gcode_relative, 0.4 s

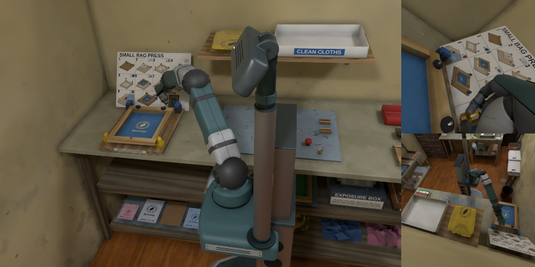R 496 -591 98, 1 -21 -98, 69 -70 15, 4, tips 17 33 106, 18 58 108, 7 45 63. Base. Camera -104 922 1004, 22 -79 -57, -97 -22 -7

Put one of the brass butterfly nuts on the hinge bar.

G91 G1 X3.7 Y-5.9 Z-22.1 A4.1 B3.4 C0.4 S0.0
